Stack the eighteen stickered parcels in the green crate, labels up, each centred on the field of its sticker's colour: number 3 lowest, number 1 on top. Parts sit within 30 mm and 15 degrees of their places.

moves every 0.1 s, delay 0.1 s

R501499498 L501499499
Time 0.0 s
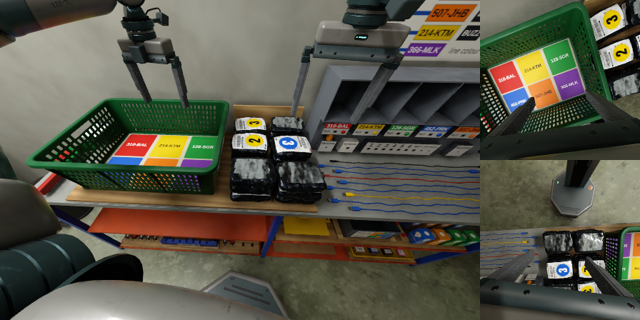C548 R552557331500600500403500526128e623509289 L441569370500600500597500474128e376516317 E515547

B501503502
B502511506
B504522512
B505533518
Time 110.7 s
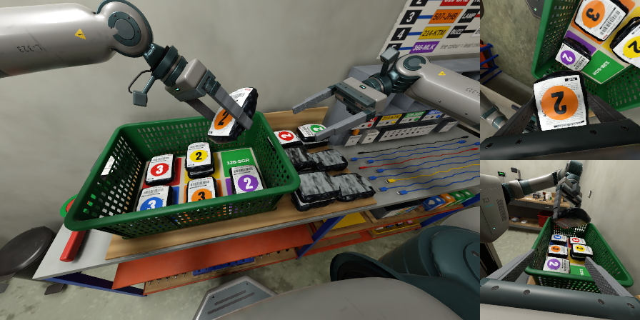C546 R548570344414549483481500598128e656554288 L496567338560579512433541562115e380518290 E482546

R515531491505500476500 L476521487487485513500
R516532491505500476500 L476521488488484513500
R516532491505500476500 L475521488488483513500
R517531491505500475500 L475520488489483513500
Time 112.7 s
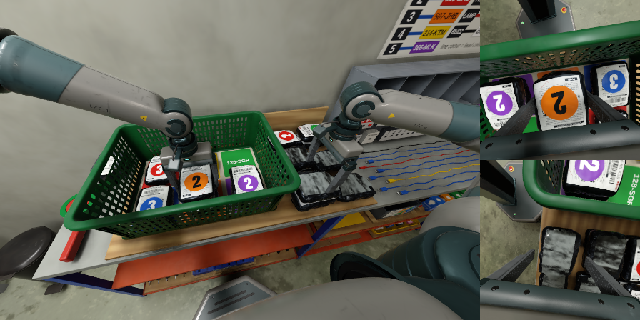C546 R570614334500600500482500598128e649555303 L466618324500600500402500481115e398507296 E482546

hold
hold
L499498499
L499497499
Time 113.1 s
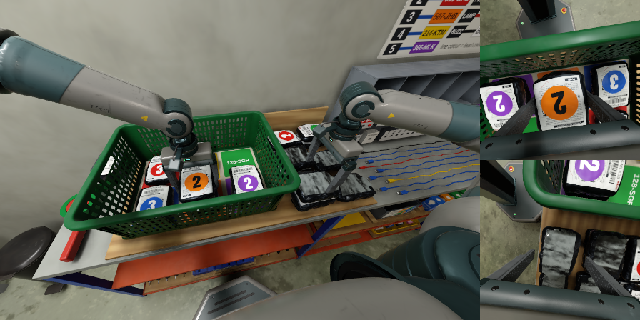C546 R570614334500600500482500598128e649555303 L466618324500600500402500481115e398507296 E482546

hold
hold
hold
R494509496 L499513500e505506506
R490519493500501500500 L499526500
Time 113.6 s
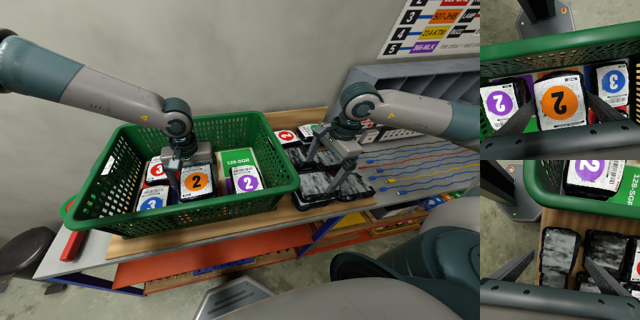C546 R570614334500600500482500598128e648555303 L466618325500600500402500481115e398508296 E482546

R490529493 L500533500
R494531496 L500528500
R498530497 L500520499
R499526497 L500513498
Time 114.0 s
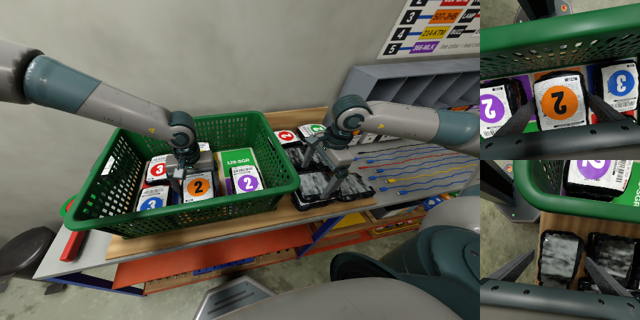C547 R568623333500600499482501598128e648558304 L466629325500600499402500481115e400513300 E482546

R500524498 L499507498
R499522498
R499516499
hold
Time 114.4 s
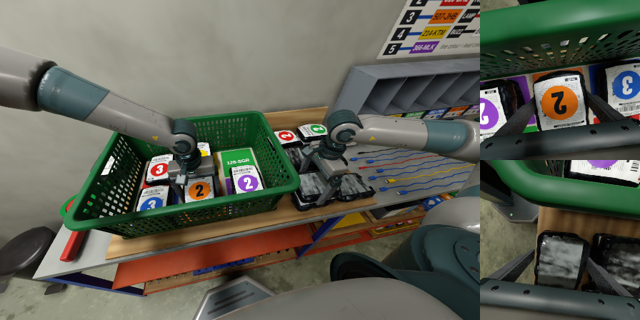C546 R568632333500600500482500598128e647560305 L465632325500600500402500481115e400515301 E482546

hold
R500499499 L500498499
hold
hold
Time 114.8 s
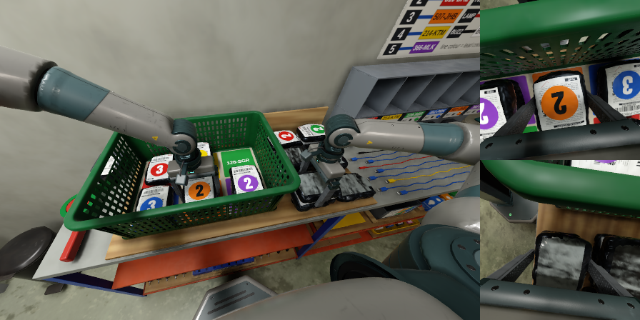C546 R568633333500600500482500598128e647560304 L466632325500600500402500481115e401515301 E482546

hold
R499499499500500500460 L499498499500500500514
R499499499500500500460
R499499499501500500460
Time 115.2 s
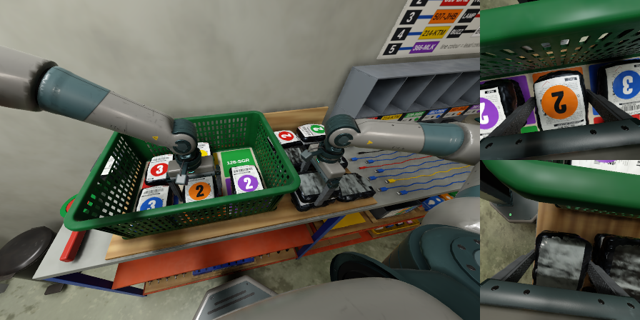C546 R568633333500600500483500598119e647560304 L466631325500600499402500481128e400515301 E482546

R499499499501500500490
R499495499500500500490 L500496499
R499476499500500500490 L500477499
R499453499 L500454499
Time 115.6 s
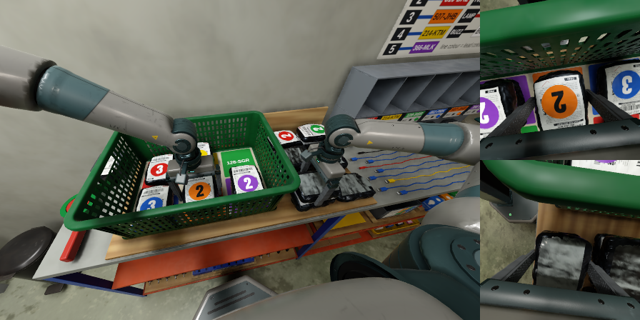C547 R568632333500600500483500598120e647560304 L466630325500600499402500481128e400514300 E482546

R500435499 L499436498
R499427498 L499430497e492463474
R499426499500500500500e494481508 L501429499500502499500
R496426500499500502500e494480509 L504429501501504497500
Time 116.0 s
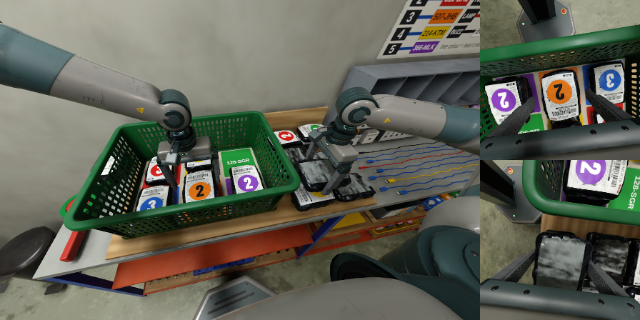C546 R567610333499600500483500598120e647555305 L466608325500600500402500481128e397501292 E482546

R492430502498500507500 L508433504502509493500
R485434503497500514500 L512439505503513490500
R480444504496500519500 L515450507504517487500
R477456505496500522500 L517460508504518486500
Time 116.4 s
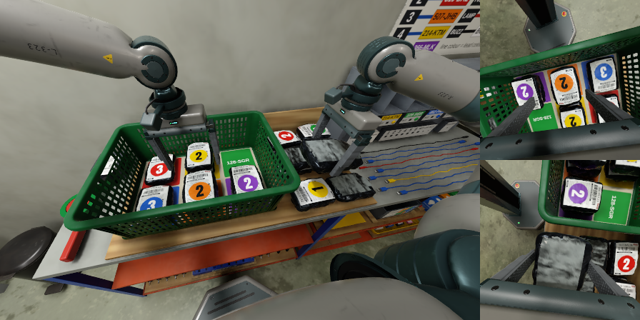C546 R564588334486599497483501599120e647549306 L469587327510599503401510494128e391496285 E482546

R476466506496499523500 L518470509505519486500
R476472507496500524500 L518475509507519486500
R476473507496500524500 L519477508508518486500
R476473506496500524500 L518477508509518486500
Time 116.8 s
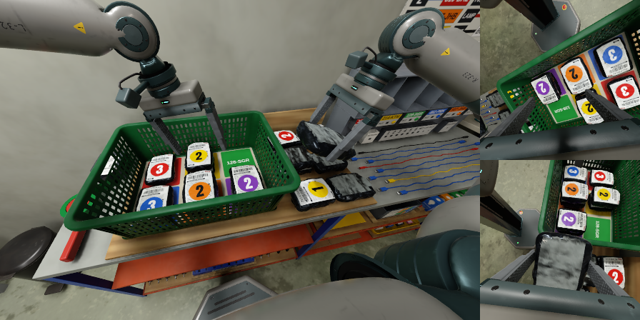C546 R556578336460591492482501598120e649550301 L476577330527596505405526517128e385502284 E482546

R476472506496500524500 L518477508509518486500
R476473506496500524500 L517477508510518486500
R477473506495500524500 L518477509511517486500
R477473506495500524500 L518477509512517486500
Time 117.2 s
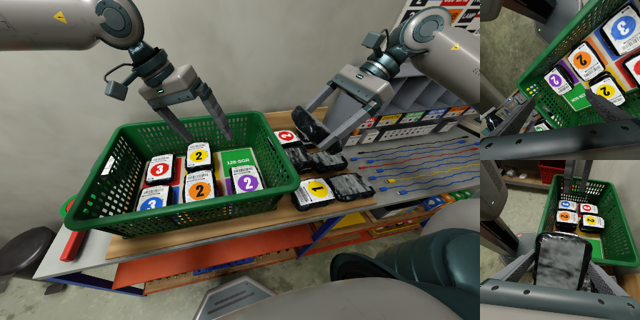C546 R548569339436576487481501598120e651551298 L482570333543590508416537540128e380509284 E482546

R478472506495500524500 L518476509513516486500
R478471507496500524500 L517476508513516487500
R478471507496500524500 L517476508514515487500
R479471507496501524500 L517476508515515487500
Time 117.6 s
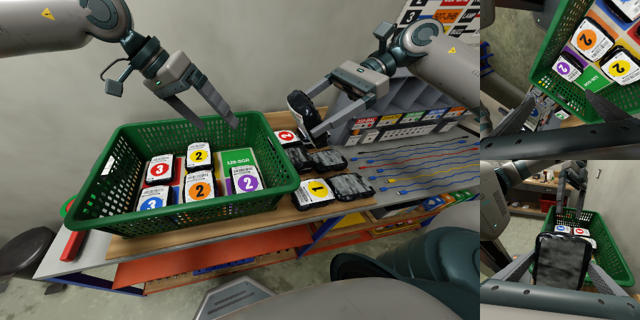C546 R540560342418554483481501598120e652553296 L488562337558581511432541560128e376516285 E482546

R480471506495501524500 L517476508515515487500
R480470506495501524500 L517476508516514487500e495523506
R480471506496500524500 L517475508516513487500
R480470507496500525500 L516475508517512487500
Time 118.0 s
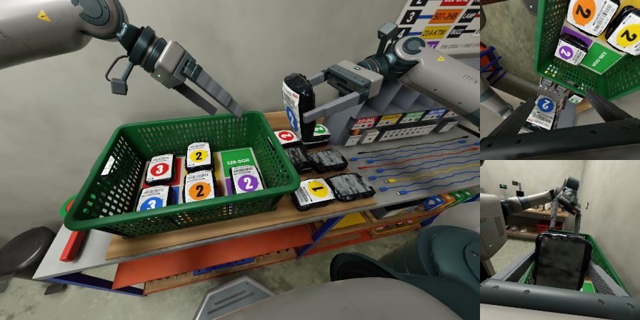C546 R534551344406528481481501598120e652554296 L494554340571569514449537578128e374523287 E482546

R481470507496500525500 L516475508518512488500
R482470507495500524500 L516475508519512488500
R482470507495500524500 L517475508519511488500
R482470507495500524500e492507516 L516475508519510488500
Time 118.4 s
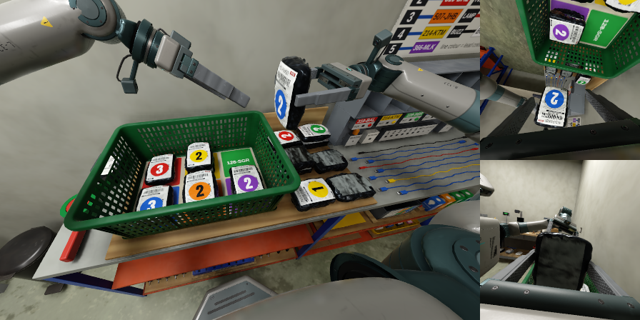C546 R527541347402500480480500598120e651556299 L500546343582555516465525591128e374531290 E482546

R483470507496500524500e490508518 L516474508519509487500
R484472507496501523500e489509518 L518476508519508488500
R488478505497501518500 L527482509518507489500
R492485503497500512500 L537489510516506491500
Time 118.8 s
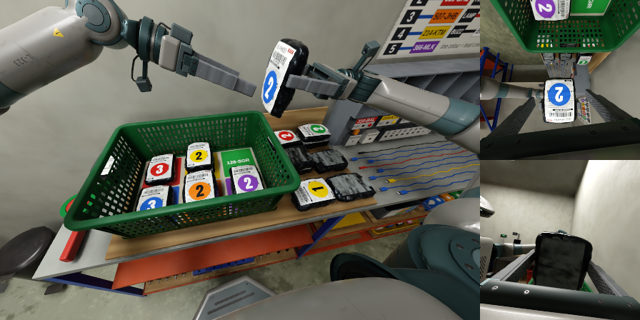C546 R522532350405473482481500598120e648559304 L507538347590540518477508597128e377539294 E482546

L543499509511504494500
R499495499499500503500 L544506508
R499497498 L540511506
L535511505
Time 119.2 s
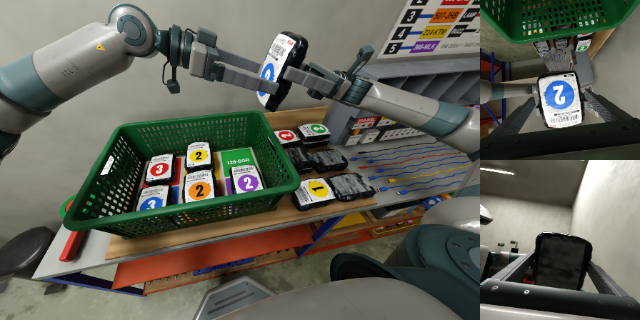C547 R522530350407468482481500598120e647560305 L521539350593533518481500598128e386543301 E482546

L523507502500499499500
L511503501
hold
hold
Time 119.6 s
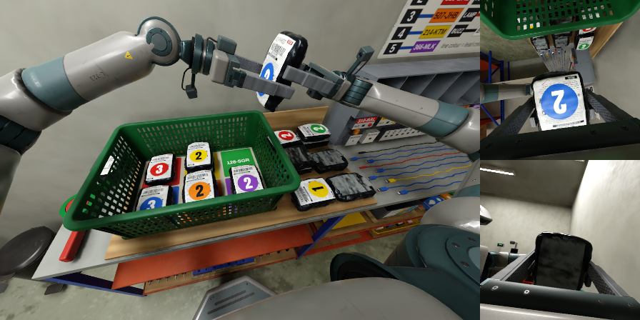C547 R521530350407468482481500598120e647560305 L527541351593533518481500598128e390542304 E482546

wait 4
L500499498
hold
hold
L499499498500500500460
L499499498500500500460
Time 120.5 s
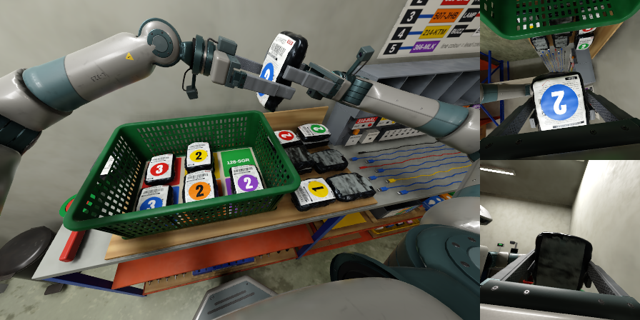C546 R521530350407468482481500598120e647560305 L527542351593533519480500598128e391542304 E482546

L499499498500500500460
L499499498500500500490
L499499498500500500490
L499499498500500500490
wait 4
R500499498500500500510
hold
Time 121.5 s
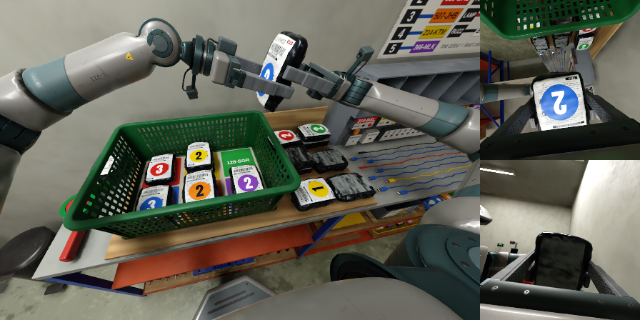C546 R521530350407468482481500598120e647560305 L527542351593533518480500598120e390542304 E482546

R499499498
hold
R509503500 L490497496499500501500e494496496
R528509504 L474497492496499502500e483494489
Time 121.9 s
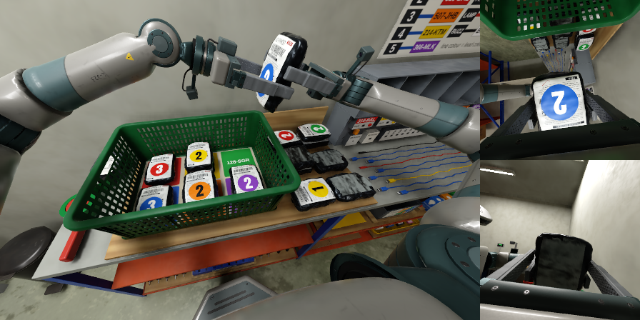C547 R522530350407467482481501598128e647560305 L527542351593533518480501598120e390542303 E482546

R541519505501500497500 L460501488491497505500e473491482
R543528501503500491500 L455509484486495507500
R535536496504499484500 L456517483483493510500
R526540492504500479500 L458522484481492511500
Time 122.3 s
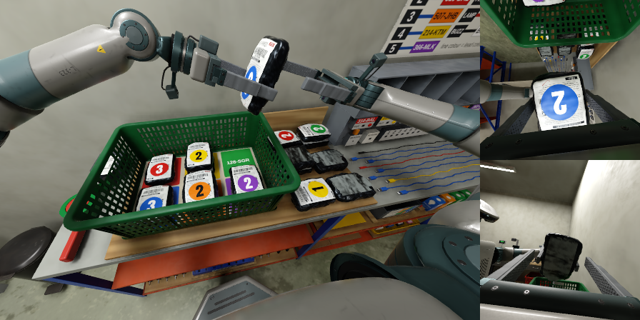C546 R535539352405475482481500598128e652558297 L513545347589542518475512596120e381538297 E482546

R519541489505500477500 L459523484481491512500
R516541488505500476500 L458523485481490512500
R515541488505499475500 L458523484481489512500
R515542488505499475500 L457522484482489512500
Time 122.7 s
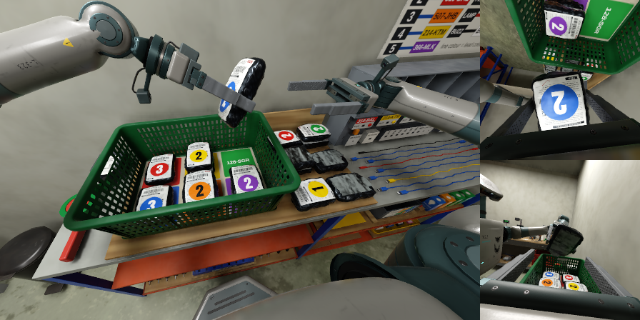C546 R542553348402502481481500598128e655555290 L499553343580558516461529588120e374532290 E482546

R516542489505500475500 L457522484482488512500
R517542488505500475500 L457522484483488512500
R518541488505500475500 L457522484484487512500e488481480
R519540488506500475500 L457522485485486512500
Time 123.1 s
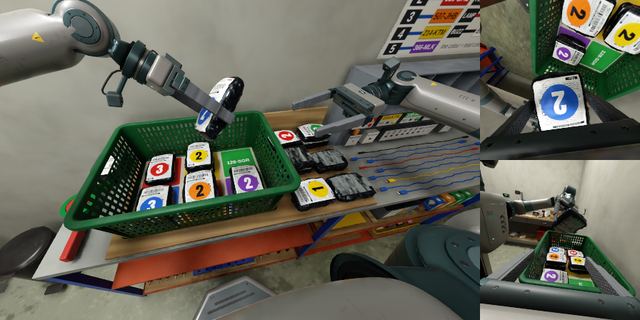C546 R548568345407531482481500598128e657554286 L485561338569571513445539574120e368526283 E482546

R519540489506500475500 L457522484485485513500
R519540489505500475500 L457522484485485513500
R519540489505499476500 L457521484486485513500
R520540489505499476500 L457521485487484513500
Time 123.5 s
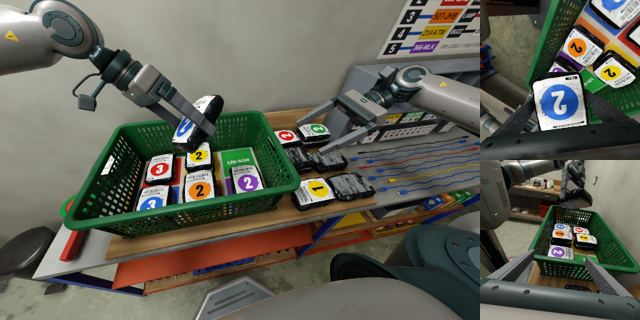C546 R554582342419557484481500598128e658553283 L471569333555583511427541555120e365520276 E482546

R520540489505499475500 L457521484488484513500
R521540489505500475500 L457520484489483513500e495485485
R521539489505500475500 L456520484489483513500e496485485
R522538489505500475500 L456520484490483514500
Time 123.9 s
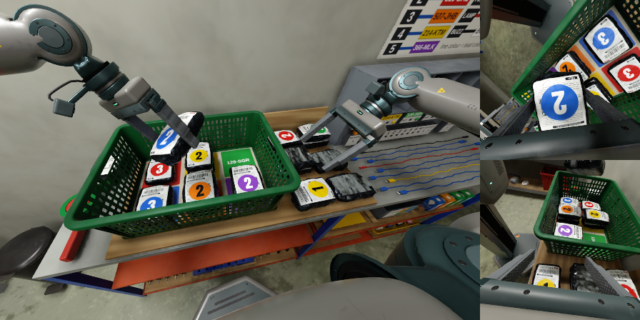C546 R561596338439578488480500598128e658552282 L457577328540591508413535534120e362516271 E482546

R522538489505500475500 L456520484491482514500
R522538490505500476500 L456520484492482514500
R520540490505500477500 L456520484492481514500
R518544491504500480500 L456520484493482514500
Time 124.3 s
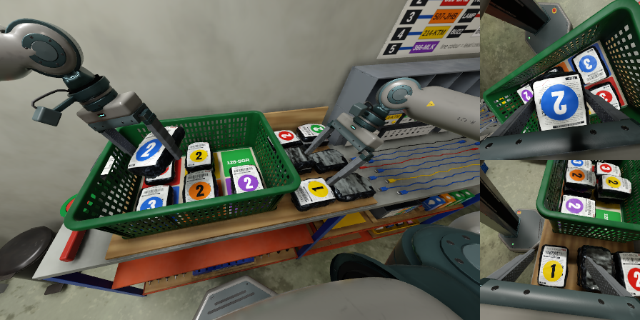C546 R569609335463592493480500598128e658553284 L442585323523597505403523511120e361513266 E482546

R513538493503499486500 L456522485494481515500
R508524496 L457527484495481515500e499494494
R503509497501500497500 L462537486496483513500e499500499
L469549488497487510500
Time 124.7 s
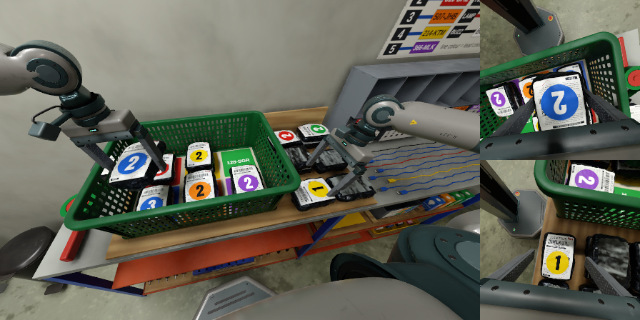C546 R572619334474596495480500598128e657554285 L428594319506600501401506488120e360511263 E482546

R499499499500500499500 L479560492498492507500
R499499499 L489566495
L496556497
L499534498
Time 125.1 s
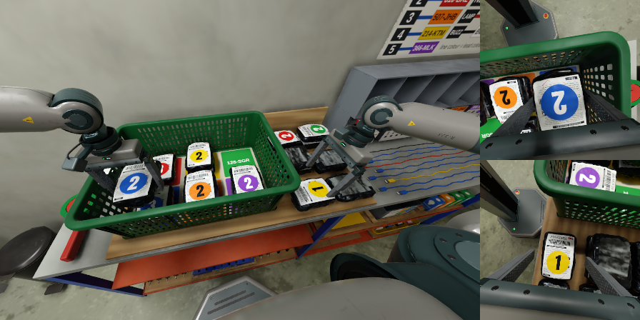C546 R572620334475597495480500598128e657554286 L423616317500600499402500481120e359520268 E482546

L500512498501500500500
hold
hold
hold
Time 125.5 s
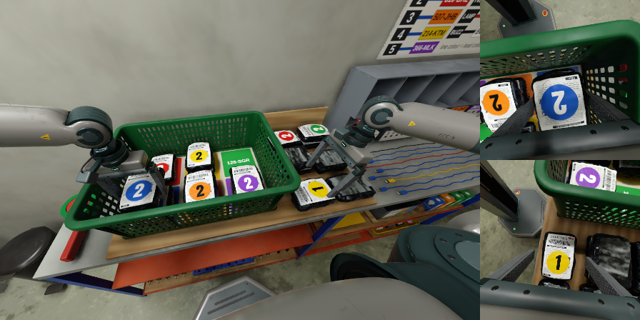C546 R572619334475597495480500598128e657554286 L423619317500600500402500481120e359522269 E482546

hold
hold
R500499499 L500498499
R500499500 Le503495501
hold
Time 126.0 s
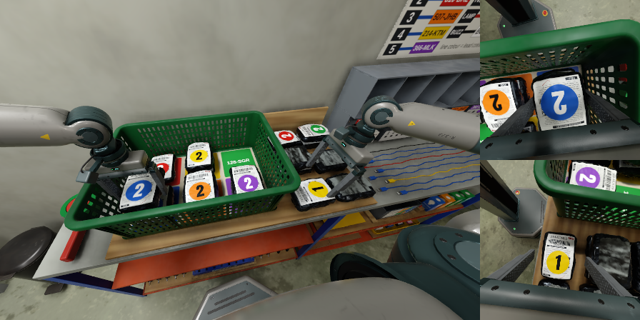C546 R572620334475597495480500598128e657554286 L423619317500600499402500481120e359522269 E482546

hold
R499499499
L499498499
hold
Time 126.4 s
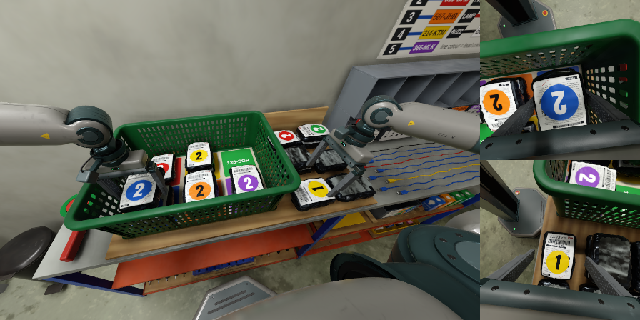C546 R572619334475597495480500598128e657554286 L423619317500600499402500481120e359521269 E482546

R500502498 L499501499
R501513498500499500500 L499515499
R503527497 L499531498
R502538497 L500536498
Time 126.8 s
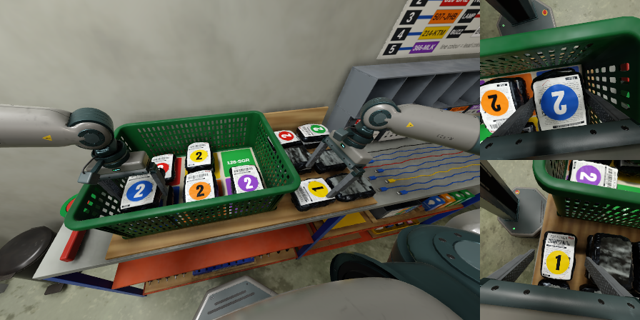C546 R572623334475597494479500598128e657554286 L422623317500600499402500481120e359523271 E482546

R501542498501499500500 L500531499
R500539498 L500518499
R500535498 L500510498
R500532498
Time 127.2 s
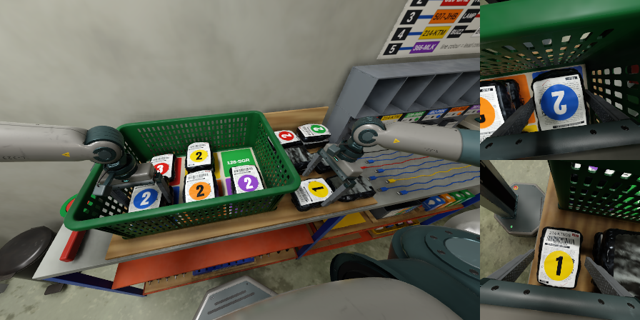C546 R573637333475597494478500598128e657556287 L423632317500600499402500481120e359529273 E482546

R500529499
R500520499 L499499499
hold
hold
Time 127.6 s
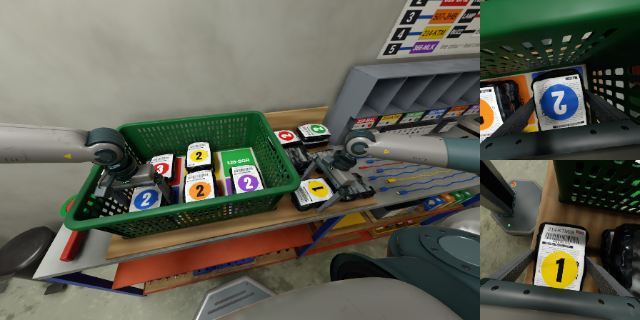C546 R573645333475597494478500598128e656558288 L422632317500600499402500481120e359529273 E482546

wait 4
L499500499
hold
hold
R499499499500500500460 L499500499500500500510
R499499499500500500460
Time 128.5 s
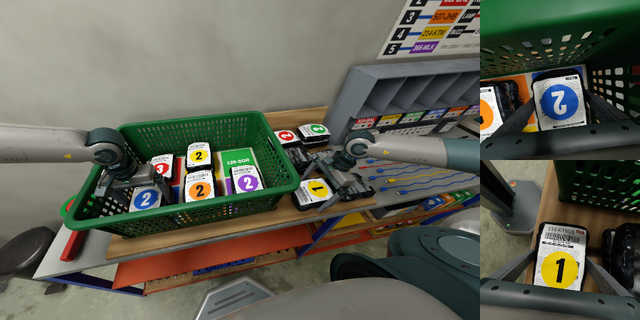C546 R573645333475597495478500598126e656558288 L422632317500600499402500481120e359529273 E482546

R499499499500500500460
R499499499500500500490
R499487499500500500490 L500488498
R499467499500500500490 L500467498
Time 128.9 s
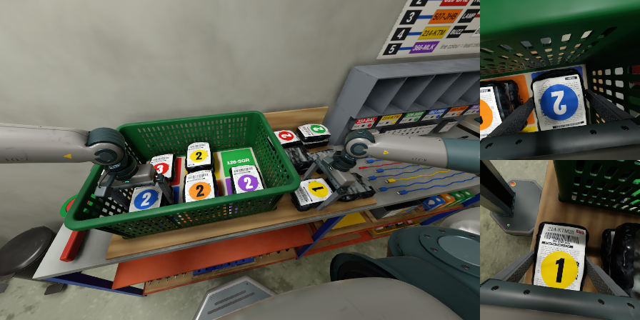C546 R573645333475597495478500598117e656558288 L422632317500600499402499481128e359529273 E482546

R500446499 L500447499e500470485
R500433498 L500435499e501464482
R500429498 L499431498e502463480
R499429499 L497431497500502500500e501466478
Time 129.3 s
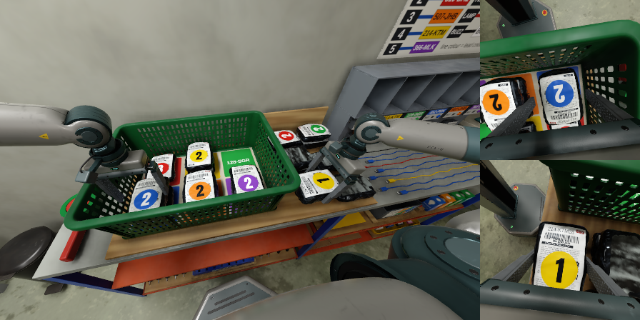C546 R573625333475597495478499598117e657554285 L422613317500600500402500481128e359518267 E482546

R499430500 L492434494500506500500e498472475
R497430500 L485440490500512500500e493480471
R491432502499503500500 L478452486500517500500e488489469
R479437505499508500500 L473467483499521500500e484499469
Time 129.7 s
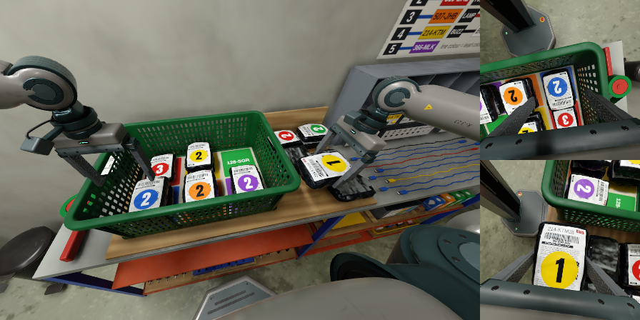C546 R572602334475597495479500598117e656553287 L418592315500600501400500492128e357510257 E482546

R465449510500513500500e477502549 L470480481499523500500e483506471
R451467516500518500500e469501558 L469489481499524500500e482511472
R443482519500521500500 L470494481500524500500e482513471
R439492520500523500500 L470495481500524500500
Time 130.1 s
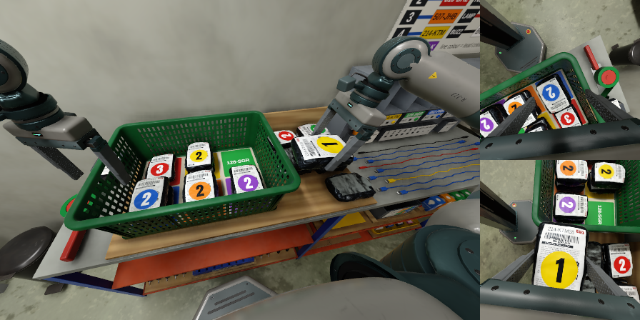C546 R559589339475597499498500600117e647554305 L409587309500600500402500519128e351513247 E482546

R438496519500523500500 L470495482500523500500
R438497519501524501500 L470495481500523501500
R438497519501524501500 L471495481500523501500
R438498520501524501500e445496550 L471496481500524501500
